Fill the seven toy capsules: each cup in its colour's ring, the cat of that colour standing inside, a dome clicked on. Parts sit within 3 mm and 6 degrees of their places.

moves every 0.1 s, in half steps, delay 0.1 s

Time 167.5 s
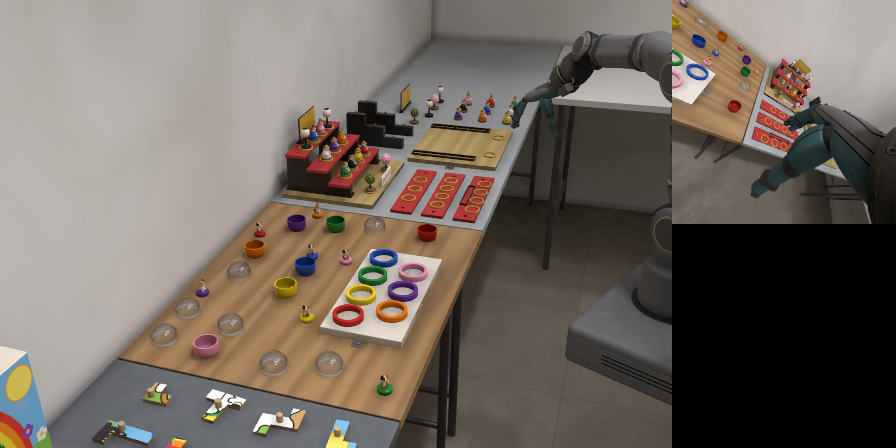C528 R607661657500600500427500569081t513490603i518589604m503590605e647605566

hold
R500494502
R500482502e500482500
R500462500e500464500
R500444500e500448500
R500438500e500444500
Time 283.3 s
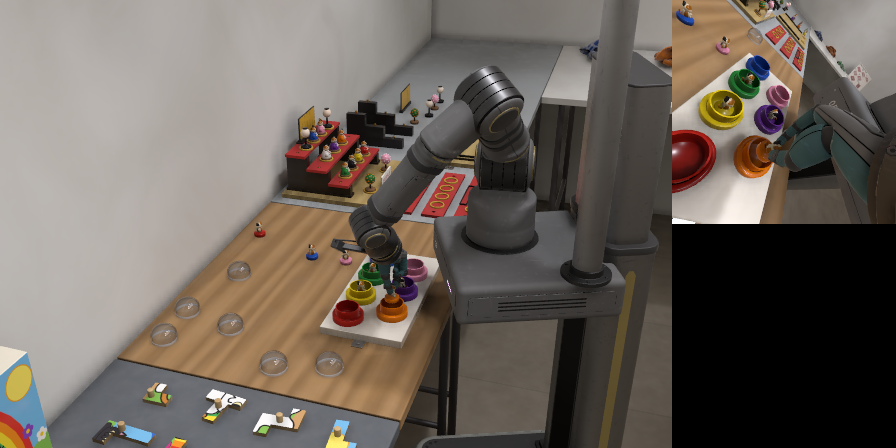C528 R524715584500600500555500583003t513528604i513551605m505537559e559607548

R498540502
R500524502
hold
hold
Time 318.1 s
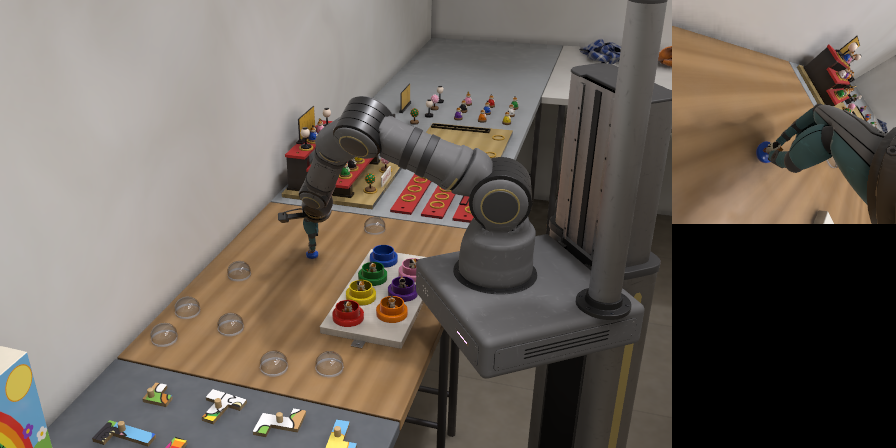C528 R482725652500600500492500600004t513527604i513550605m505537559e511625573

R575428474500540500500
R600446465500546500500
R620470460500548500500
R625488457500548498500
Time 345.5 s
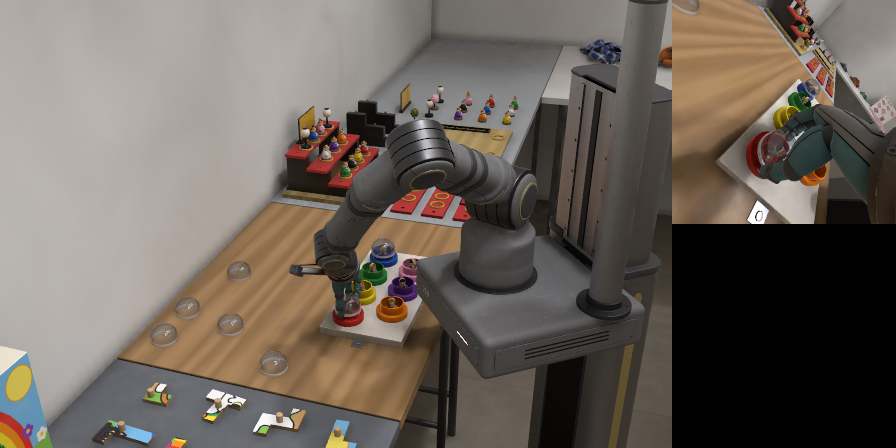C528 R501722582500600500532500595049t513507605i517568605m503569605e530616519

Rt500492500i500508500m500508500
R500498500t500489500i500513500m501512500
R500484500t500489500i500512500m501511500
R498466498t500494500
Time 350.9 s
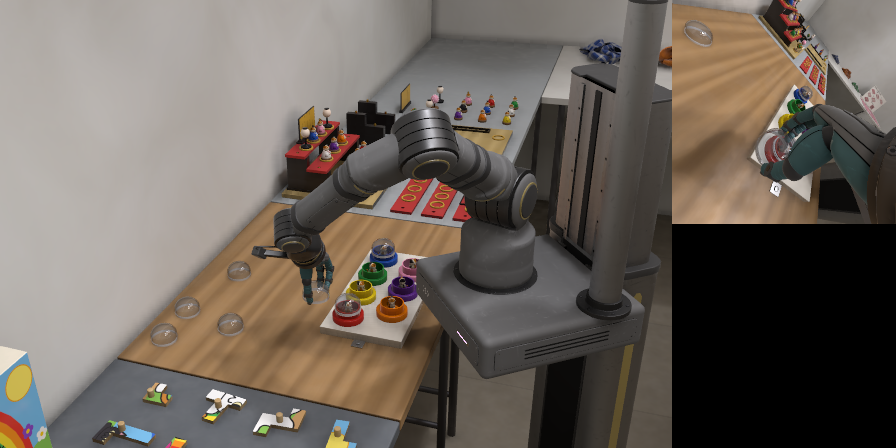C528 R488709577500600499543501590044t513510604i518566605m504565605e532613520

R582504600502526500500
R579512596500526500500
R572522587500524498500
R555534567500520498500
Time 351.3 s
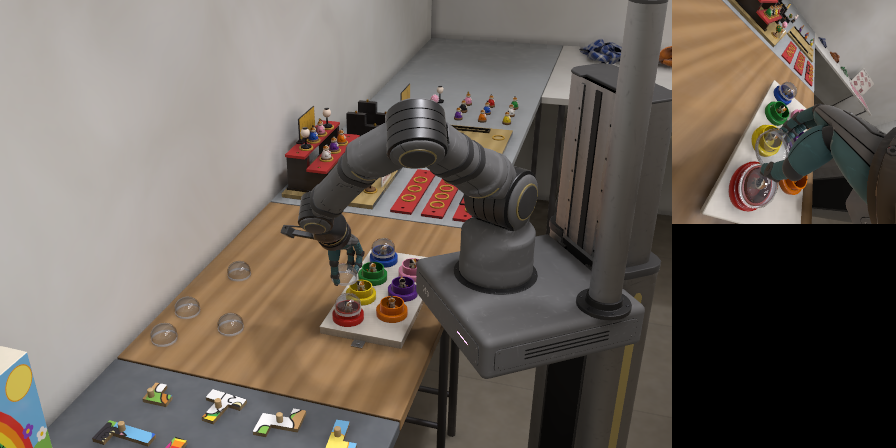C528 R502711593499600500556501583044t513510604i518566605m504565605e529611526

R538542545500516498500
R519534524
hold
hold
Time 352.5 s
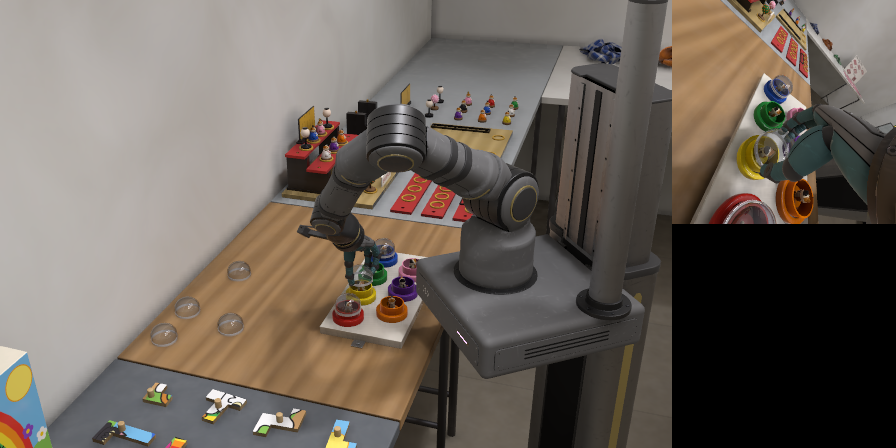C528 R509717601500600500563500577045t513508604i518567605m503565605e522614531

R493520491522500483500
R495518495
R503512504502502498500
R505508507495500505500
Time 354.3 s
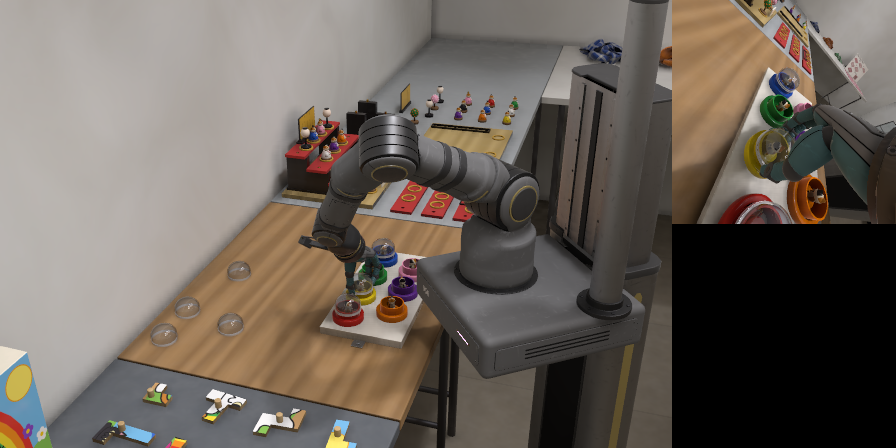C528 R509723601499600501564500577045t513508604i518566605m504565605e519619531

hold
R498502500
R498494500
R498490500
R498490500
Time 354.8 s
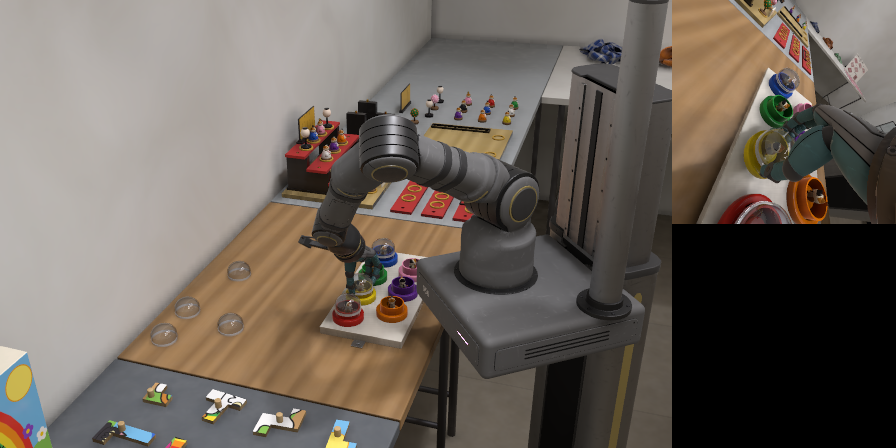C528 R509723601500600501564500577045t513508604i518566605m504565605e519618531

hold
Rm500489497
R500498500
hold
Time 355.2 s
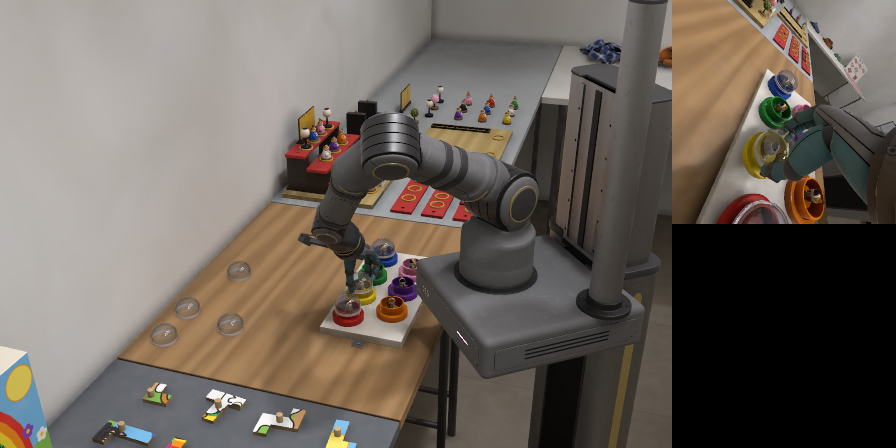C528 R509721601500600500564500577045t513508604i518566605m503565605e520618531

hold
R500504500t501515499i500490499m500495499
R500508500500500498500t500501500i501500500m501500500
R500510500t500499500i500501500m500501500
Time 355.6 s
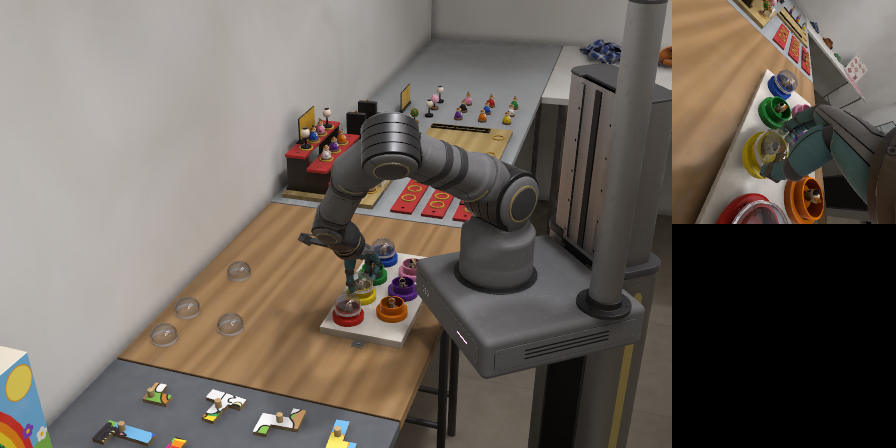C528 R509721601499600500564500577045t513508605i518566605m503565605e520618531

Rt500499500i500502500m500502500
Rt500499500i499502500m500502500
Rt500498500i500503500m500503500
Rt500493500i500508500m500509500
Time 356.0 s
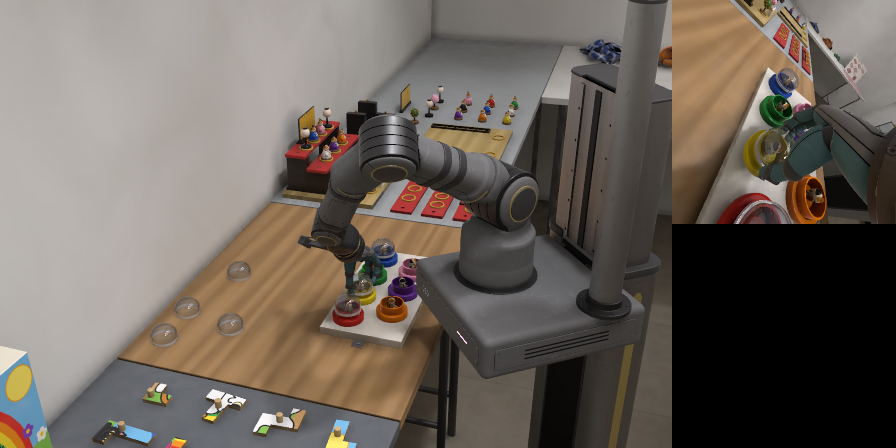C528 R509723601500600500564500577050t513505605i518569605m503567605e519619531

R500498502t500490500i500512500m500514500
R500486500t500491500i500512500m500514500
R498468500
R485446496498496500500
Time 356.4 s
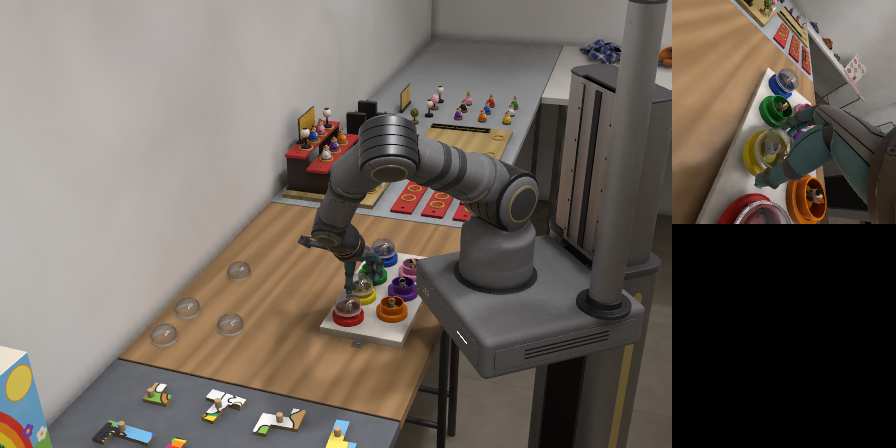C528 R509722601500600500564499577071t513496605i518580606m503580606e519618531

R467436492498492500500
R433446483500486500500
R402464473500482500500
R377482468500480500500
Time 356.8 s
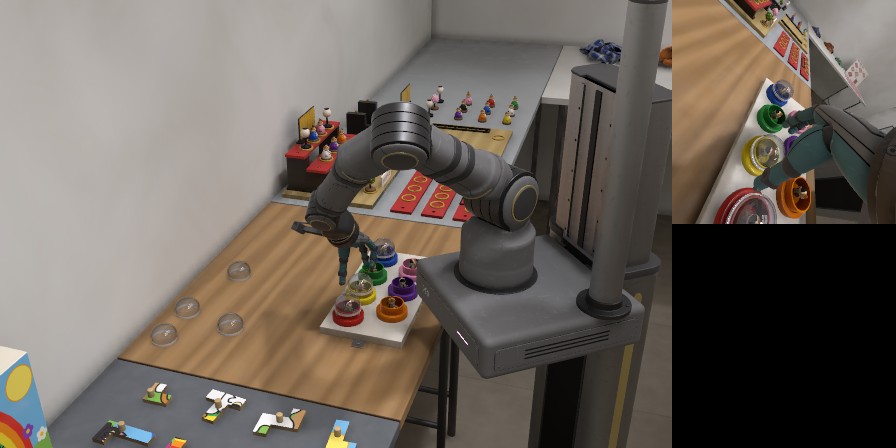C528 R505713600500600500561500579077t513494605i518584605m503584605e524613530

R368494465500480500500
R368498465500480500500
R368502463500480500500
R370500465500480500500
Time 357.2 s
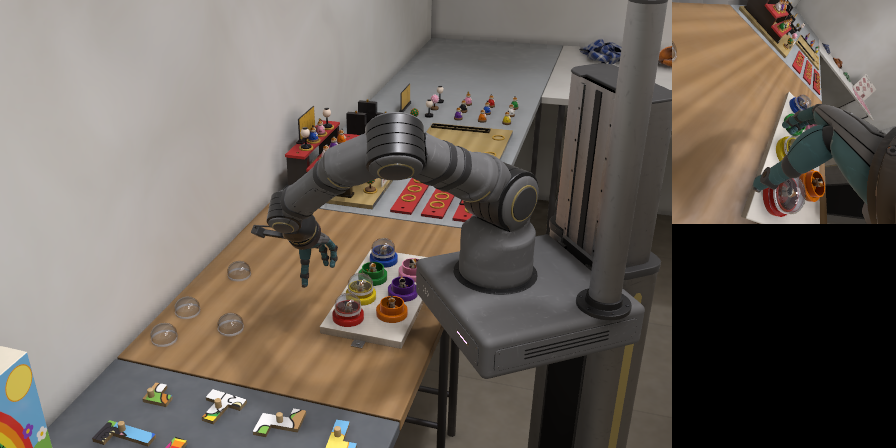C528 R484711594501600500551500586077t513494605i518584605m503584605e521618529

R368502465500478502500
R368500465500478502500
R371504467498480502500
R381520469498480502500
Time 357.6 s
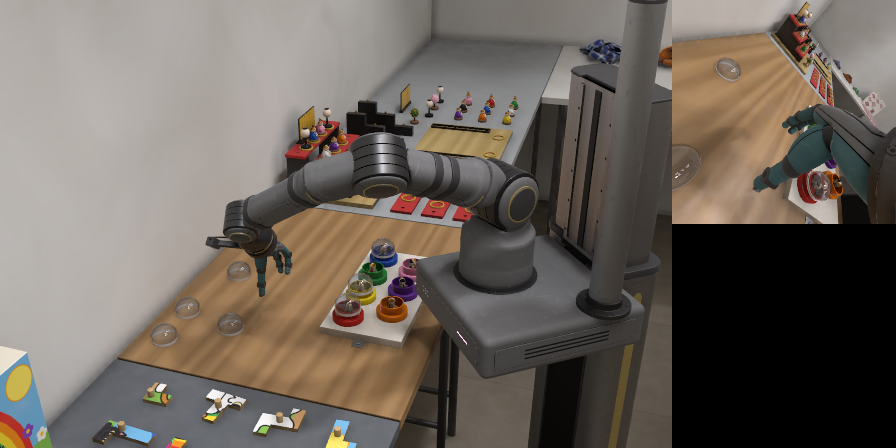C528 R461711588501600501540499592077t513494605i518584605m503584605e514626531

R398540473498482502500
R431556481500484502500
R460560489500488502500
R483544496500492502500
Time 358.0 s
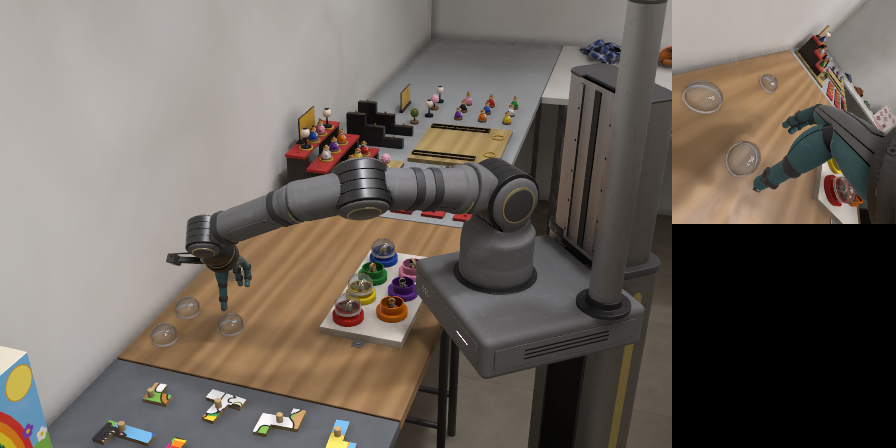C528 R444716583501600500530500595077t513494605i518584605m503584605e508639537

R494524501
hold
hold
hold
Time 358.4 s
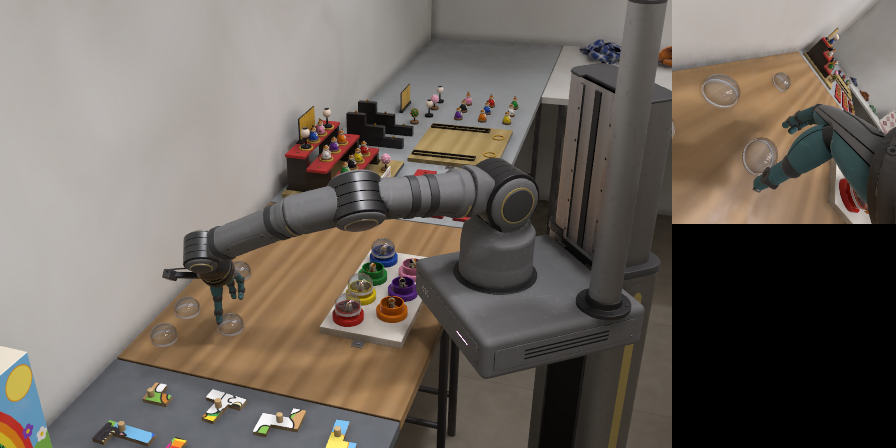C528 R441722582500600500527500596077t513494605i518584605m503584605e507644538

hold
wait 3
R500526500t500505500i500495500m500495500
R500550500500498498500t500511500i500489500m500489500
R500562500t500511500i500489500m500488500
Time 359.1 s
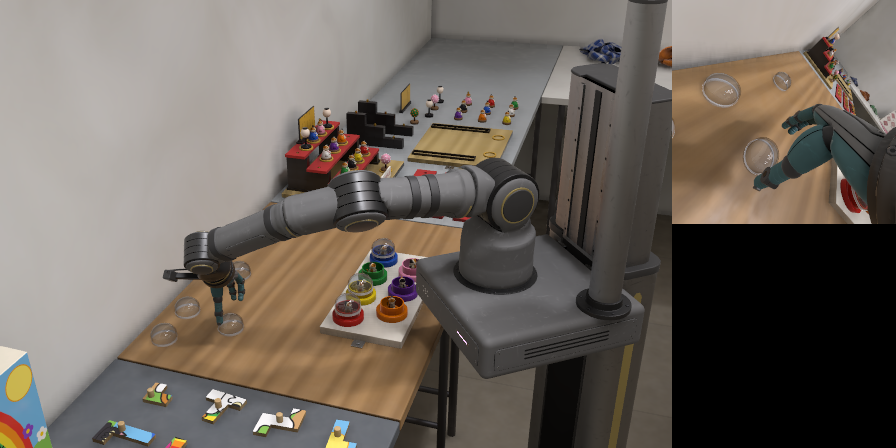C528 R441724582500600500527500596071t513497605i518580606m503581605e507644538

R500552500t500510500i500489500m500488500
R500532502t500510500i500491500m500490500
Rt500503500i500496500m500495500
Rt500500499i500499500m501500500
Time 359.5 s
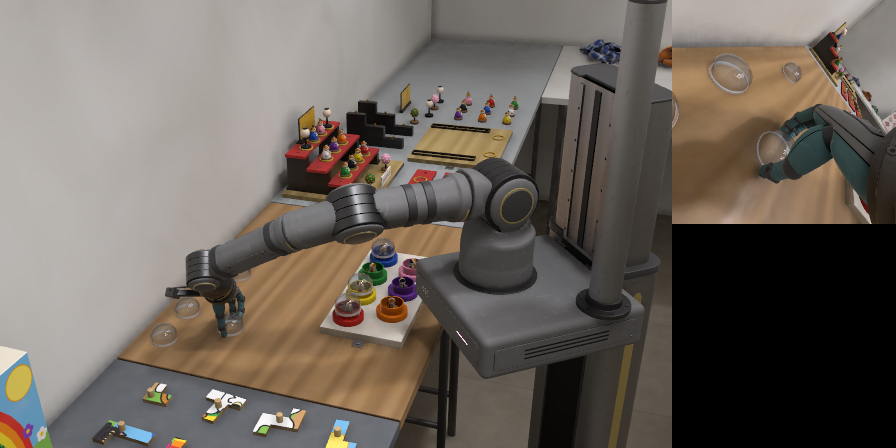C528 R441732582501600500526500596048t513508605i518568606m503568605e506651540

Rt501506500i500497500m500499500
R500502500t501512499i500494499m500498499
Rt501514499i500492499m500496499
Rt501515499i499490499m500494499
Rm500494499
Rt501514498
hold
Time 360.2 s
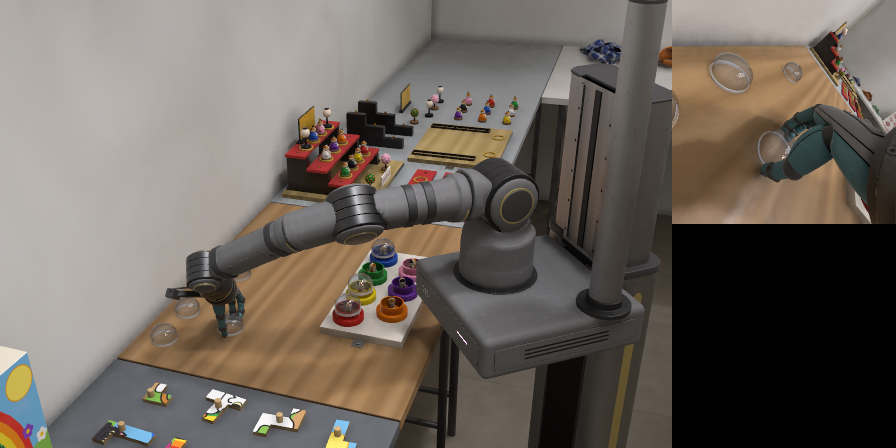C528 R441732582501600500526500596045t513510605i517567605m503567605e506651540

hold
R502480500500502500500
R504456501500506500500
R515428508500512500500
R530414516500520500500
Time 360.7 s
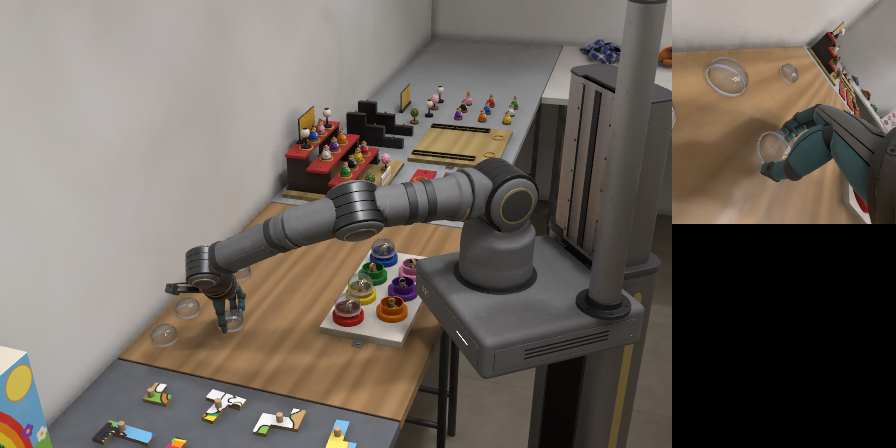C528 R442728582500600500528500596044t513510604i517567605m503567605e506649540

R557418531500524500500
R582434542500528500500
R602458551500528500500
R612478556500530500500
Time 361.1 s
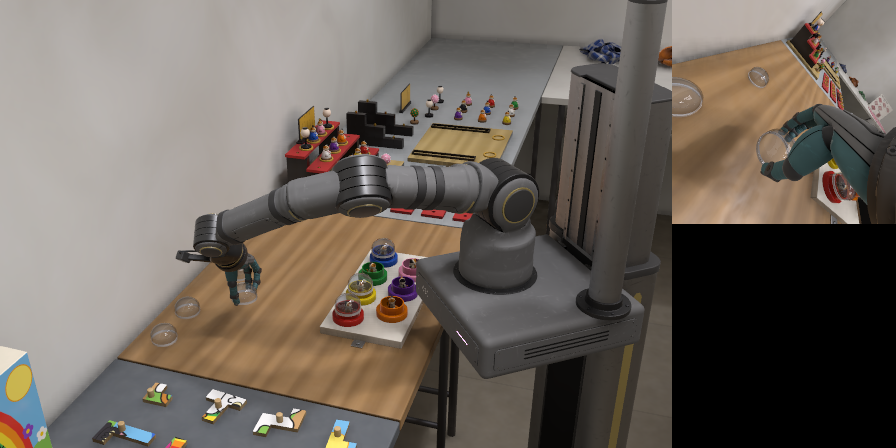C528 R452715587500600500541500591044t513510604i517567605m503567605e509636537

R615490560500530498500
R617496559500530498500
R617498559500530498500
R616500557500530500500
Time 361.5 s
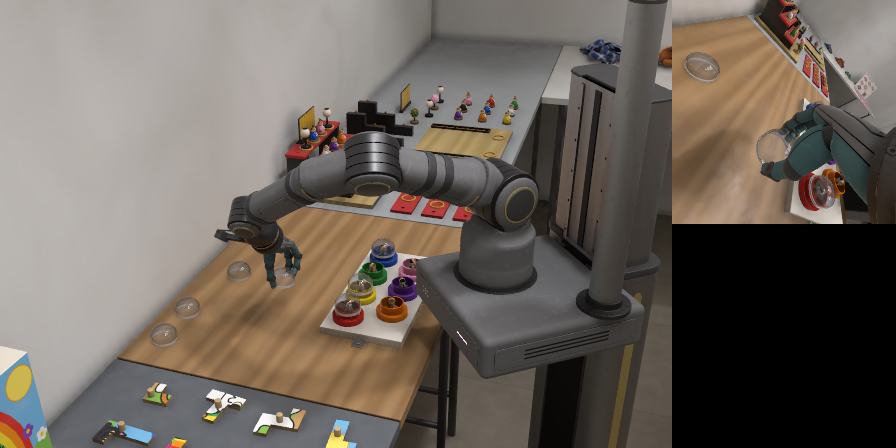C528 R471713597500600500556500583044t513510604i517567605m503567605e513626535

R614500558500530500500
R614500558500530500500
R615500560502530498500
R614500558502530498500
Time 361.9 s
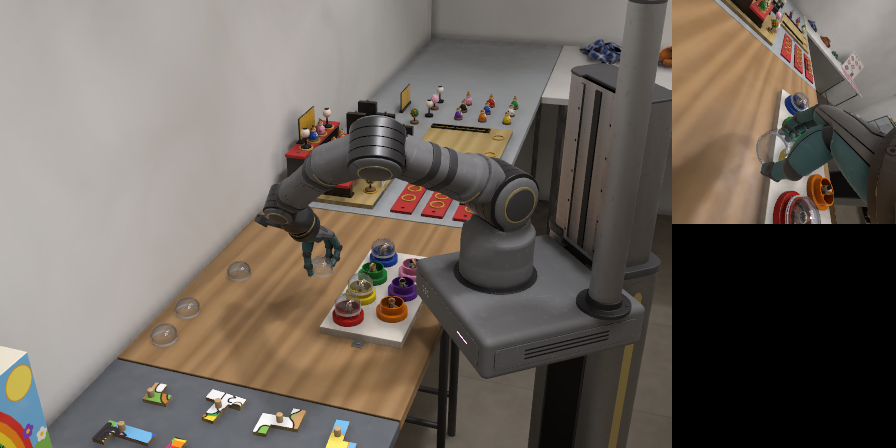C528 R490714607499600499570501572044t513510604i517567605m503567605e515621537

R610502556500528498500
R604506551500526500500
R586512543500522500500
R567518534500518498500
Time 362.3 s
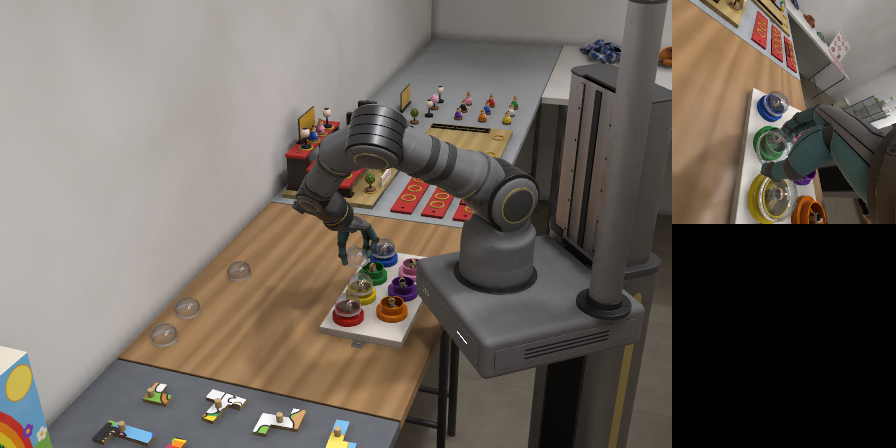C528 R509714616500600500580500559044t513510604i517567605m503567605e515618542

R539514519500512498500
R517508510
hold
hold
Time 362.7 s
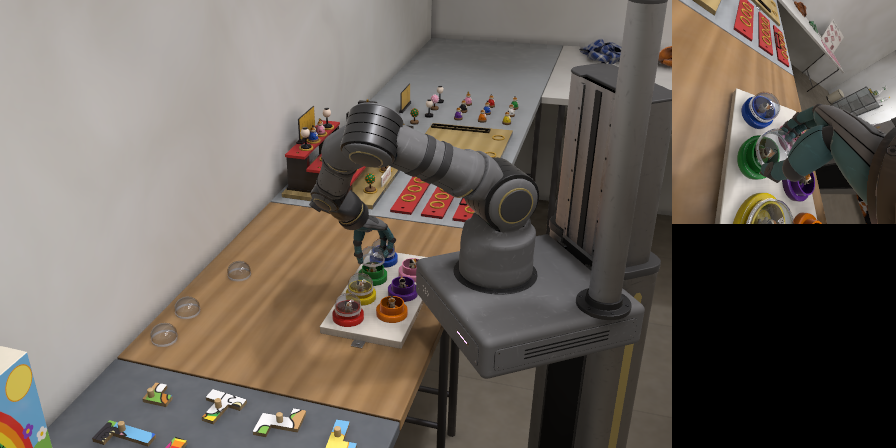C528 R516716620500600499584500554045t513510604i517567605m503567605e513619546

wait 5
R494510497509500489500
R489518493515500478500t499515499i500490499
R489522493515500478500
R494518497
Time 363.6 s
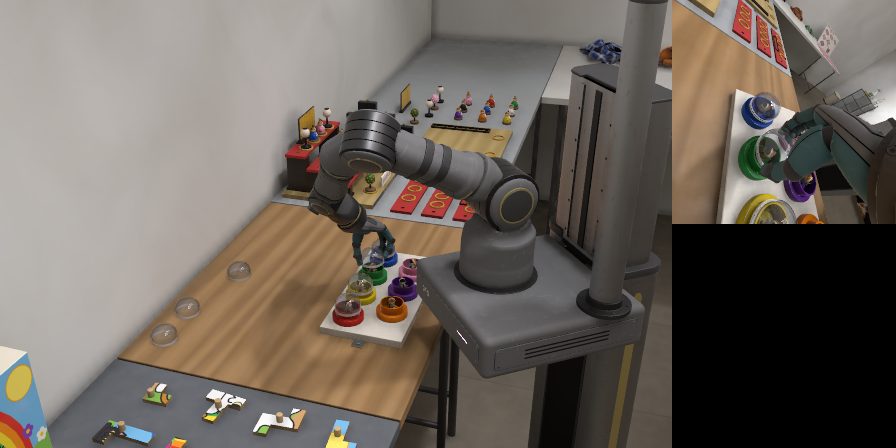C528 R515718620505600503584494554046t513509604i517567606m503567605e512623544

R502512502502500500500
R509508505497500506500
R511506507492500515500t502516498
R509506505486500520500
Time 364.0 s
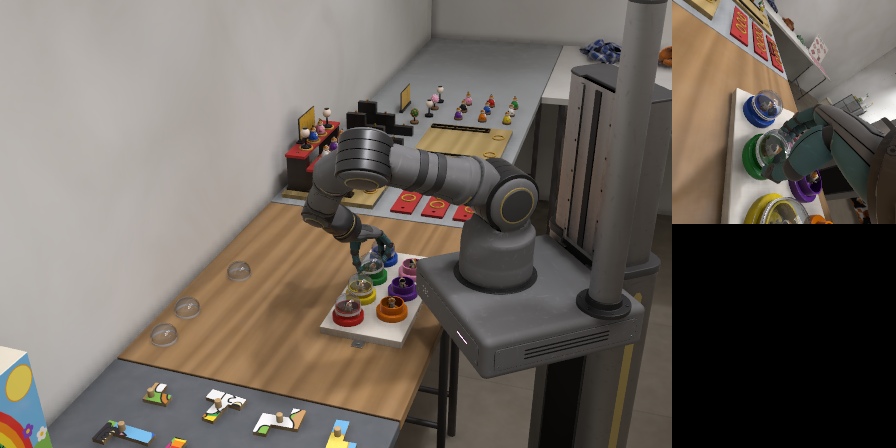C528 R515720619510599507584488553046t511508604i518567606m503567605e510627543

R504508503488500518500
R500506500
R498504500
hold
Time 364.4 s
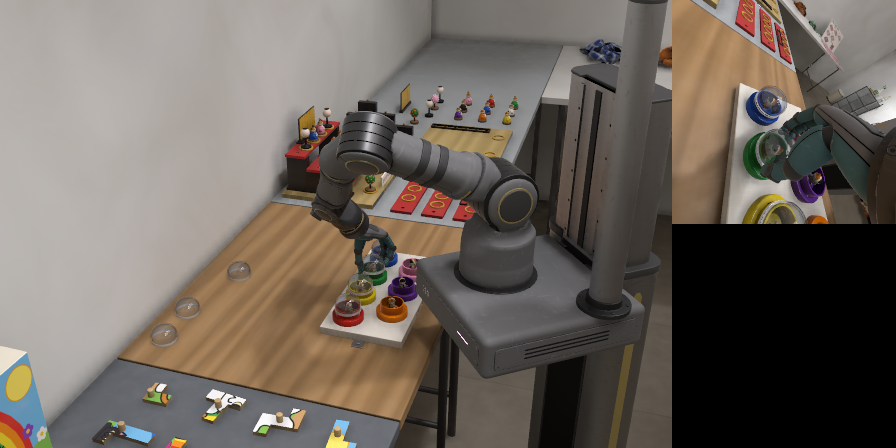C528 R516722620500600500584500554046t512509604i518567606m503567605e511622547

hold
R498512500t501518498i500488498m501494499
R500520498t502527494i500483496m501491498
R500520498t503529494i499482496m501490498
hold
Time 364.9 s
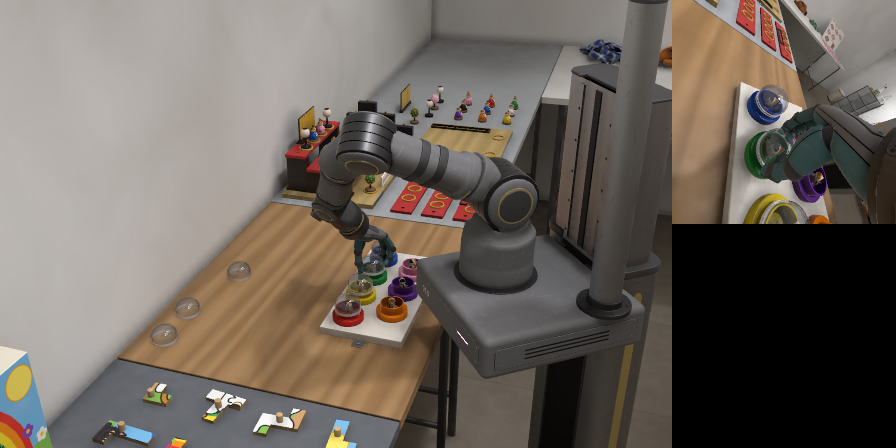C528 R516722620500600500584500554045t512509604i518567605m503566605e511623547

Ri499482497
hold
hold
R498502500
R498494500
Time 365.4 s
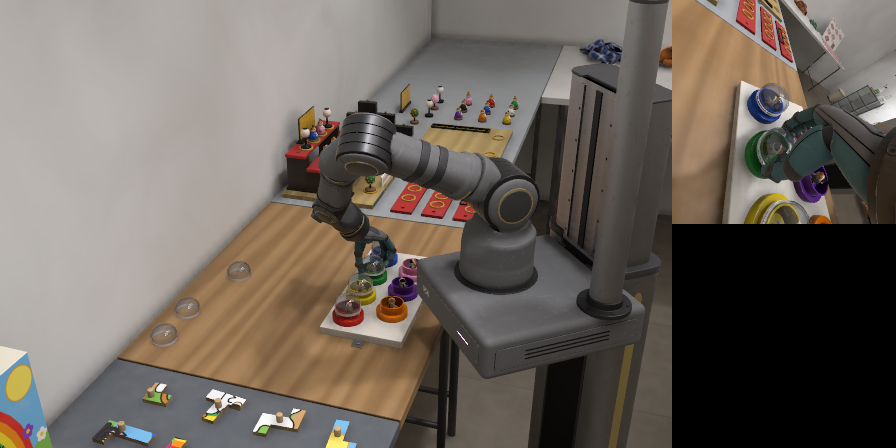C528 R516723620500600501584500554045t512509604i518567605m503566605e511623547

R498490500
R498492500
hold
hold
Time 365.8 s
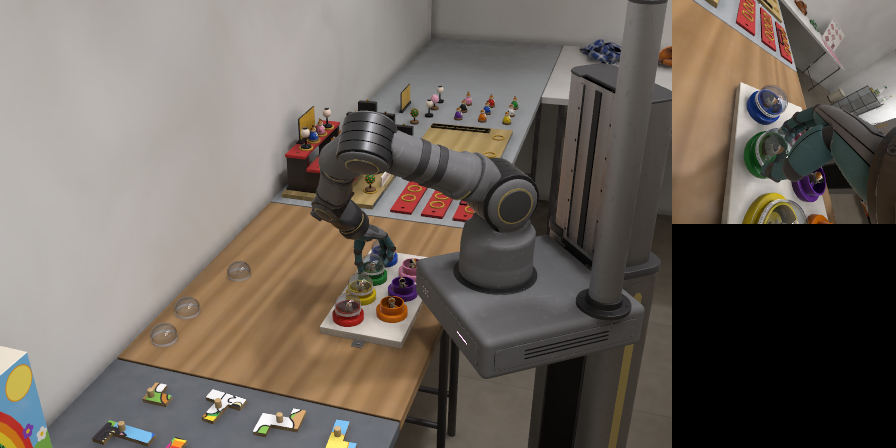C528 R516722620500600500584500554045t512509604i518567605m503566605e511622547

R500498500
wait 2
R500502500t501515498i499491499m500495499
R500506500t499500500i500499500m500499500
R500508500t500499500i500501500m500501500
